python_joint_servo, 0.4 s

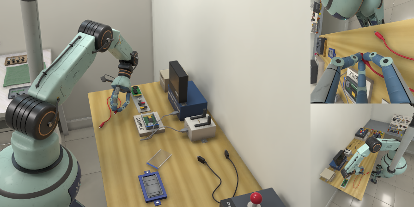R joints -66 60 73 -12 97 -1, 169 376 77, -20 -77 -61, 16 59 -79, 7, tips 0 -10 147, 11 5 147, -11 5 147. Torso joints 275. Base. Camera 386 -784 920, -3 82 -58, 100 2 -3
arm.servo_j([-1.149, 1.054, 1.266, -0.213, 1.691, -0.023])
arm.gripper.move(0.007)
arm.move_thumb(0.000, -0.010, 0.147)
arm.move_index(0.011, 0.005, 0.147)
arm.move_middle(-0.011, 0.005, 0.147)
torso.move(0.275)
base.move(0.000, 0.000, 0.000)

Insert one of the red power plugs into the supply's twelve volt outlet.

arm.servo_j([-1.288, 1.117, 1.065, -0.404, 1.827, -0.222])
arm.gripper.move(0.000)
arm.move_index(-0.003, 0.004, 0.140)
arm.move_middle(0.005, 0.002, 0.139)
